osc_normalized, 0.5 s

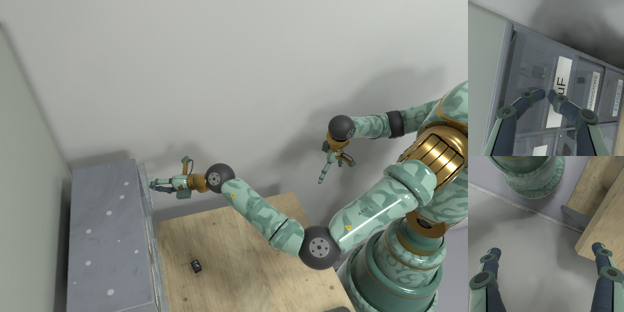R 279 86 98, -3 0 -100, 0 100 0, 83, tips 0 -50 96, 0 49 97. L 475 552 230, 73 57 -37, -9 -45 -89, 0, tips 0 5 96, 0 -5 97. Camera -62 791 893, 52 -48 -71, -68 -74 0

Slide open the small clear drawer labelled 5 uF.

[0.000, 0.000, 0.000, 0.000, 0.000, 0.000, -1.00, 0.000, 0.000, 0.000, 0.000, 0.000, 0.000, -0.198, -0.393, 0.002, 0.000, 0.000, 0.000, 1.00, 0.000, 0.000, 0.000, 0.000, 0.000, 0.000]
